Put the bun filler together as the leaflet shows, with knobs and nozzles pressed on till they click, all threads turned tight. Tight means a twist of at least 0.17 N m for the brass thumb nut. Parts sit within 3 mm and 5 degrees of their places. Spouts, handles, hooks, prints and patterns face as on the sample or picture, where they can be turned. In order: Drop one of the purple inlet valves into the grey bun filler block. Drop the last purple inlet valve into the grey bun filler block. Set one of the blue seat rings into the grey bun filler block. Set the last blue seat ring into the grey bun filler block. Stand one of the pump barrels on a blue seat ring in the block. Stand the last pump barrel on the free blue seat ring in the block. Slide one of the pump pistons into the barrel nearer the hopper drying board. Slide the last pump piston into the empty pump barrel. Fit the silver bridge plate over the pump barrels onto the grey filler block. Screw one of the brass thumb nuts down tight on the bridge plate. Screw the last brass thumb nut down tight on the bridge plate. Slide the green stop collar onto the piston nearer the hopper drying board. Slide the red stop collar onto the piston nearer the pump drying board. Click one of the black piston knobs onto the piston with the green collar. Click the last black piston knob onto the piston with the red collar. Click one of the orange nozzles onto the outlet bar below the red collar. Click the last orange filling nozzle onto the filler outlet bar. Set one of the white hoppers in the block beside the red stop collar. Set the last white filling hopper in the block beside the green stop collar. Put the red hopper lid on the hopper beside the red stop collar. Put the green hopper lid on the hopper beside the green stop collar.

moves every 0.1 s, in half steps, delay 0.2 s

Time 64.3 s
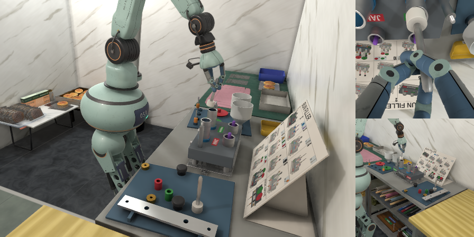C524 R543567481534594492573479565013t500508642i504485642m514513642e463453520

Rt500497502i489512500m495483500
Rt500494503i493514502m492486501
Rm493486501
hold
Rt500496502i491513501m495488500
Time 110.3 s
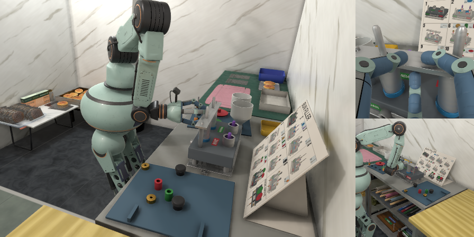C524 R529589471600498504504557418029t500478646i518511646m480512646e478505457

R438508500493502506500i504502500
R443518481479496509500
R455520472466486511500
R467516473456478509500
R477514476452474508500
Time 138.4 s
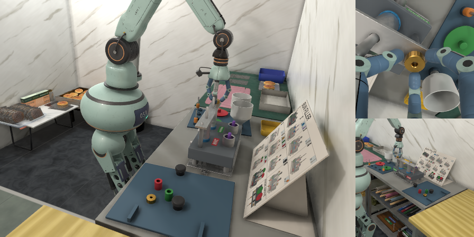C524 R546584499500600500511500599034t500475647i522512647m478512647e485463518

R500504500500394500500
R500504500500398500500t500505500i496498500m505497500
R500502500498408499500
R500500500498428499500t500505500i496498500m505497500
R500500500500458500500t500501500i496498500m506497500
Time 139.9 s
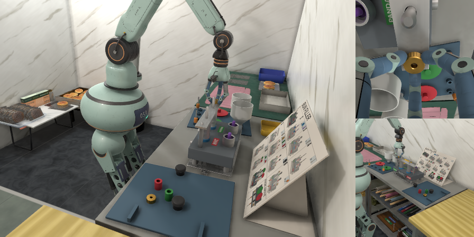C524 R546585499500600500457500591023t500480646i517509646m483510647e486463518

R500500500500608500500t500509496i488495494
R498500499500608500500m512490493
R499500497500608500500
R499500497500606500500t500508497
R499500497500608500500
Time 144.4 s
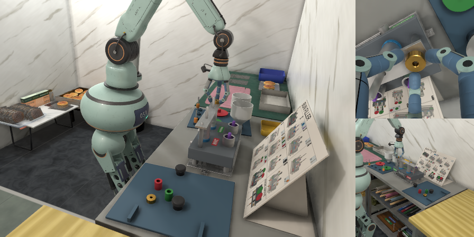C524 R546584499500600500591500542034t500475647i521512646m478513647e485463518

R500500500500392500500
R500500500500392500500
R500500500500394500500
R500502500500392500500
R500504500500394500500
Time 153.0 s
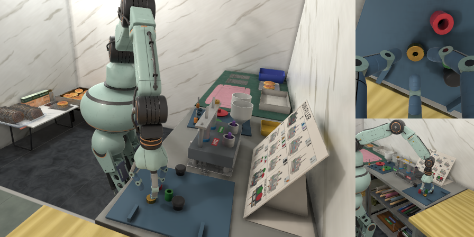C524 R486619390500600500598500479040t500472647i524514647m476515646e468501455

R501516498500498500500
R503532499
R503536499
R501528498
R500516500
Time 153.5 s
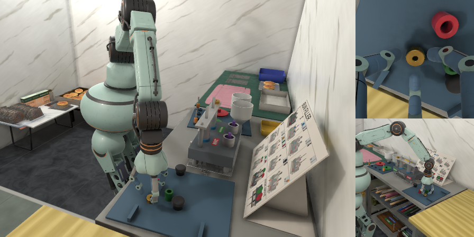C524 R486624390500600500598500480040t500472647i524514647m476515646e469505453

hold
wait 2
R500502500t500505500i495498500m504497500
hold
R500502500t500505500i495497500m504497500
Rt500505500i495497500m504497500
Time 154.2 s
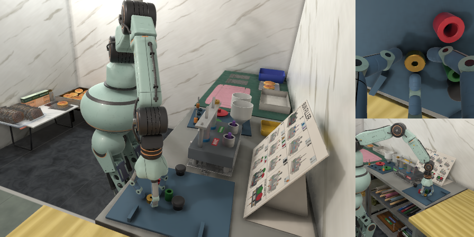C524 R486627390500600500598500480033t500476647i521512647m478513647e469506452

Rt500504500m504497500
Rt500504499i495497498m504497499
Rt500507497i491495495m508495496
R500498500t500508496i489493494m510495495
R500488500i491494495
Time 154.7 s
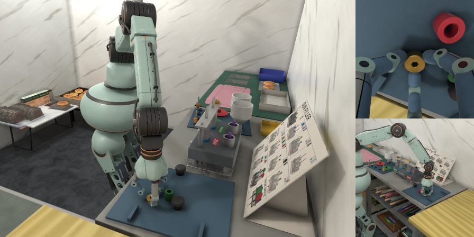C524 R486627390500600500598500480025t500480647i518510647m482510647e469506452

R501474503500498500500t500508496i490494495m510495495
R508456512500494500500i489493494m511494494
R517440523500484500500t500509496i488493494
R528432538500460500500
R539432551500436500500i487493494m512494495
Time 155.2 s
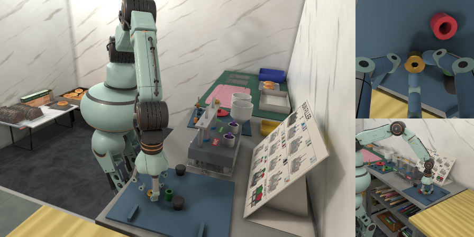C524 R487620391500600500599500483023t500481646i517510646m483509646e469499456

R542434554500420500500
R542436554500414500500
R541440551502414501500i487491493m511497495
R540438553502412501500
R540438553500412500500
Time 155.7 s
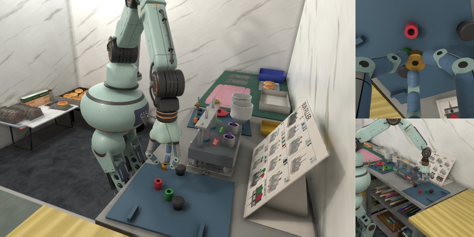C524 R498601405501600499588500548022t500481646i517510647m483507645e473483470

R540438553500412500500
R542440554502412501500m511498495
R542442554502412501500
R543448557500412500500
R548454561500414500500
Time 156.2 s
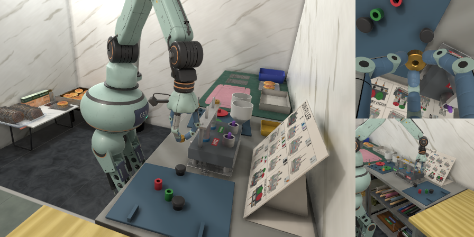C524 R509585420500600500523500597022t500481646i517510647m484508645e474472484

R552468566502426501500
R553482569502440501500i487491492m511499495
R546494560501462498500
R531504543501484498500
R516504521
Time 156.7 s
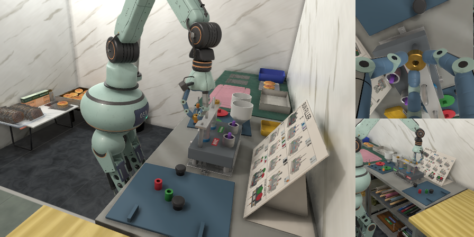C524 R523576438500600500455500589022t500481646i518510647m484509645e477466495

hold
R500500500502500501500
hold
hold
R502512501498500499500
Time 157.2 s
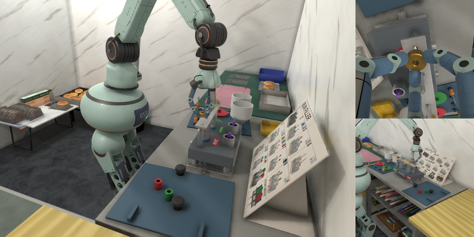C524 R526576442500600500452500588022t500481646i519509646m485509645e477466496

R502524501496500499500i485492493m509498497
R501528503
R499522502
R500518500
R500514500
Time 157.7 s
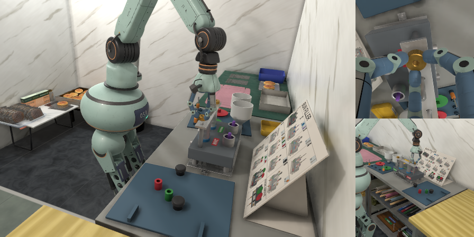C524 R526581442501600499452501588022t500482645i518510646m485509645e479467495

R500508500
hold
Rt501508497i484491492m510498496
hold
R497500501500504500500t501508497i486492493
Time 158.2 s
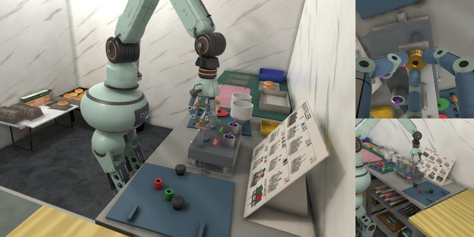C524 R526583442501600499452501588022t500481646i518510646m484509646e480468494

R497500501500530500500t501507497m509499497
R498500499500560500500
R498500499500584500500t501507497i487493494m508500497
R498500499500600500500
R498500499500606500500t501506497m507500497
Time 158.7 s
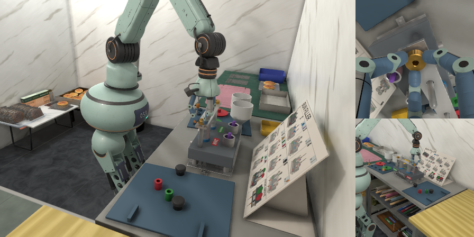C524 R526583442501600498490502599022t500481646i518510646m484509646e480468494

R498502499500608500500t501506497
R498502499500608500500t501506498
R498500499502606501500t501505498i488493494
R498500499502608501500
R498500499500610500500
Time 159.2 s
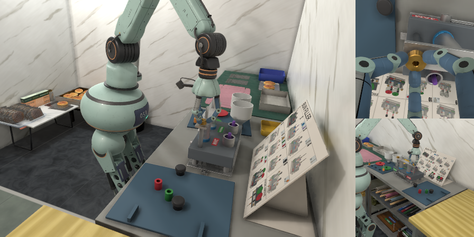C524 R526584441499600499585501553023t500482646i518510646m484510645e480469494

R496500499500608500500
R496500499500608500500
R498500499500608500500
R498500499500608500500t501505498
R498500499500608500500t501505498
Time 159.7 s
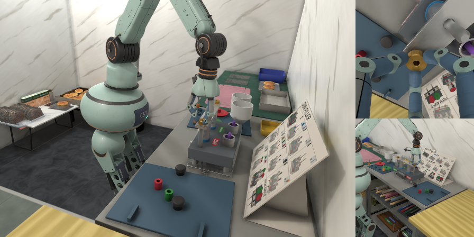C524 R525584442498600500594501465023t500482645i519510646m484510645e480469494

R498500499500608500500t501505498
R496500499500610500500t501505498
R497500501500608500500
R497500501500606500500
R497500501500606500500
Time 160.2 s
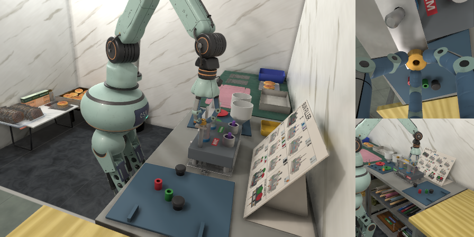C524 R525584442499600501518501402023t500482646i519509646m485510645e480469493

R497500501500604500500t501505498i485495494
R497500501500606500500
R498500499500608500500
R498500499500608500500t501506497i485495493m505499498
R497500501500606500500
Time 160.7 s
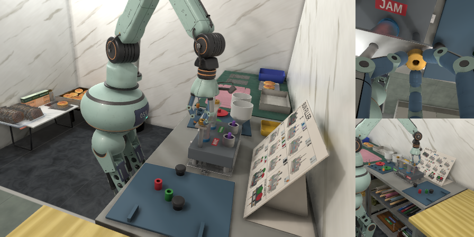C524 R526584442501600501426502433023t500481646i519509646m485510645e479469494

R499500502500606500500
R500500500500606500500
R500500500500604500500t501505498i489496495m504500499
R499500502500592500500t500502500i497498499m502500500
R497500501499568502500t500499500i502500500m500501500
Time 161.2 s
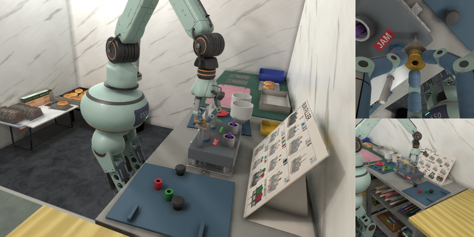C524 R526584442502600500404502526023t500481646i518510646m484509645e479468494

R497498501499510502500t500497500i503501500m498502500
R497498501500456500500
R498496499500420500500
R499496497499402502500t500499500
R499498497499394502500i501501500
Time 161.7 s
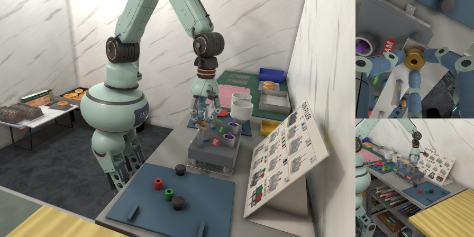C524 R526583442502600500403502523029t500477646i521510646m482511645e479468494

R500500500501394503500m498501500
R501498498500396500500t500499500
R501498498500396500500i500501500m498501500
R500500500500396500500m498501501
R500502500500394500500t500499500i500501500
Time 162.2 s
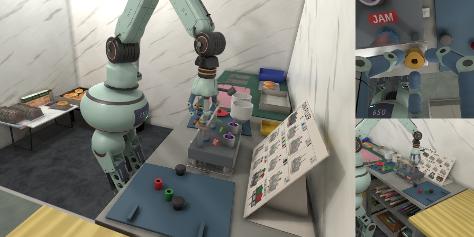C524 R525583442500600500428500430031t500476646i522511646m480512645e479468494

R501500498500394500500
R500500500500396500500
R500500500500394500500m499500500
R500500500500394500500
R500500500500394500500
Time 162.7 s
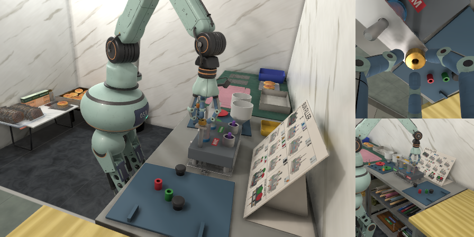C524 R525583442500600500520500402033t500475646i522512646m479512646e480468494

R500500500500396500500
R500500500500394500500
R500500500500394500500
R500500500500396500500
R500500500500396500500
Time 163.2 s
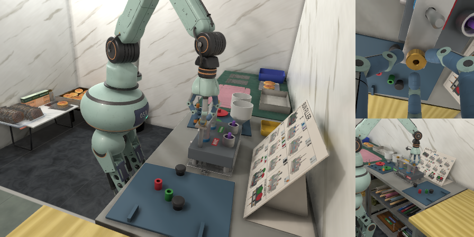C524 R525583442500600500593500464034t500475646i522512646m478512646e479468494

R500500500500394500500
R500500500500394500500
R500500500500394500500
R500500500500396500500
R500502500500394500500
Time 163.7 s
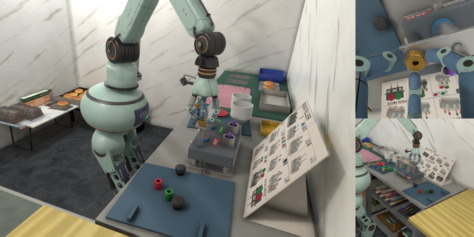C524 R525583442500600500581500559034t500475646i522512646m478512646e479468494

R500504500500394500500
R500504500500394500500
R500504500500398500500t500504500i496498500m504498500
R500502500500410500500
R500502500500428500500
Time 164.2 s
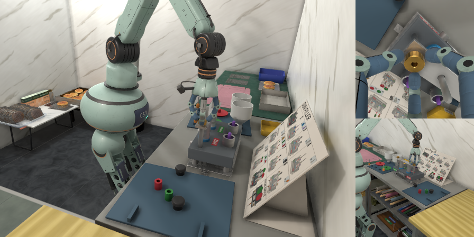C524 R525584442500600500495500600033t500476646i521512646m479512646e480469494

R500500500500458500500t500504500i496498500m500501500
Rt500499500i496498500m500501500
hold
Rt500501500i499500500m501500500
R500500500501504498500t500505499i496498498m506497498
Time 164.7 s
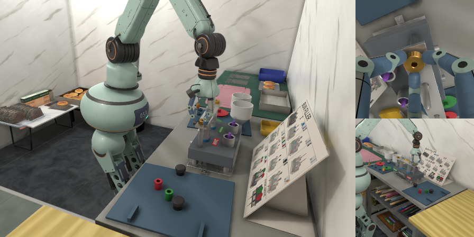C524 R525584442500600500461500592027t500478646i516509647m480511647e480469494

R500500500501528498500t500506498i495497497m507496497
R499502502500558500500
R499500502499582502500t500505498i494497497m506496497
R500500500500598500500t500506498i493497497m507496497
R500500500500606500500i492497496m508495496
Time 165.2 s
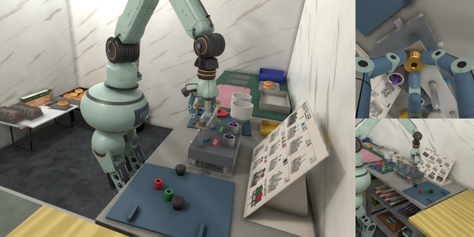C524 R525584442500600500499500600024t500479646i516508646m481511646e480469494

R500500500500606500500t500507497i491496496m509495496
R500500500500606500500t500508497i490495495m510494495
R501500498500604500500
R501500498500606500500m510493495
R501500498500606500500t500507497
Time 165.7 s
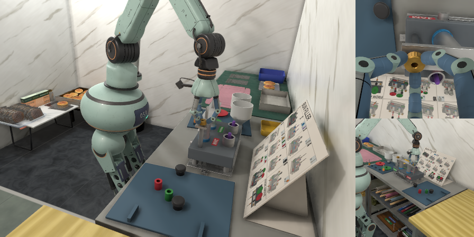C524 R526584442500600500584500554023t500481646i516509646m482511646e480469494

R501500498500606500500
R499500497500604500500
R499500497500606500500
R499500497500606500500
R499500497500604500500
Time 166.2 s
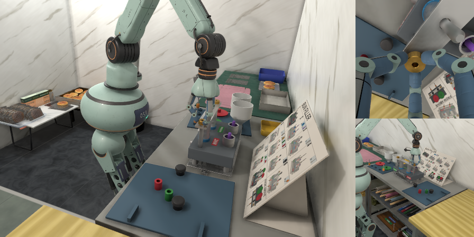C524 R526584442500600500591500458023t500481646i517509646m483512646e480469494

R497500497500606500500
R497500497500608500500i488497495m508493496
R496500499500604500500
R496500499500604500500
R496500499500604500500
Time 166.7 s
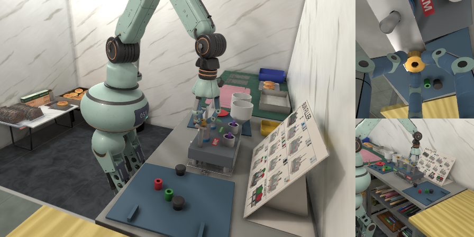C524 R526584442500600500514500401023t500480646i517509646m483511646e480469494

R496500499500606500500
R496500499500606500500i487496495
R496500500500606500500
R496500500502606501500
R496500500502604501500
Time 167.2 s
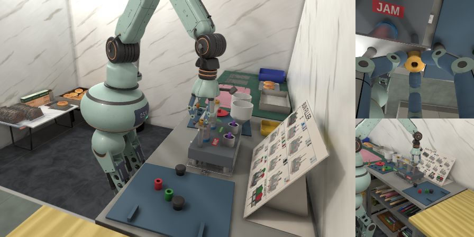C524 R526584442500600500424500435023t500480646i516508646m483510646e480469494

R496500500500608500500
R497500503500606500500
R497500503502602501500t501507497i491498496m506496497
R497500501502590501500t500502499i497499499m502499499
R497500501499568502500t500499500i501501500m499501500
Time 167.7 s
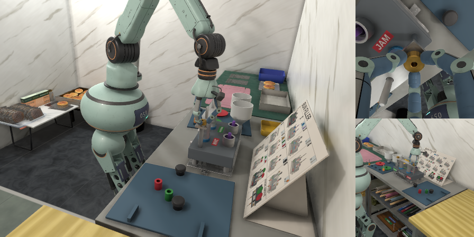C524 R526584442501600500406500535023t500479646i516508646m482510646e480469493

R499498502499512502500t500497500i503502500m498502500
R499496502500456500500t500497500i503502500m498502500
R499496502500418500500
R500496500500400500500i503502500m499500500
R500498500500396500500i503502500m499500500
